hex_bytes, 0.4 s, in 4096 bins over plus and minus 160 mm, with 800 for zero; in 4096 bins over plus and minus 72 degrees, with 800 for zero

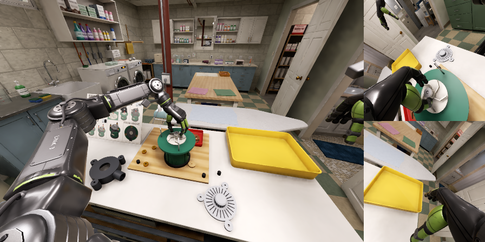R 470 216 289, 0 100 -1, 50 1 87, 96, tips 15 -12 123, 21 106 124, 4 106 125, -13 107 122, -28 104 102. L -25 361 462, 0 100 0, -93 0 37, 37, tips 15 -21 124, 24 -72 125, 6 -72 125, -10 -40 66, -22 -39 59. Base. Camera 1424, 0 55 84, 100 0 0

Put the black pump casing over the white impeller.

7F77FF801800800800000800800800800800800800800800800800800800800800993A1D5C27FE8025DD9D4800800800800800800800800800800800800800800800800800800
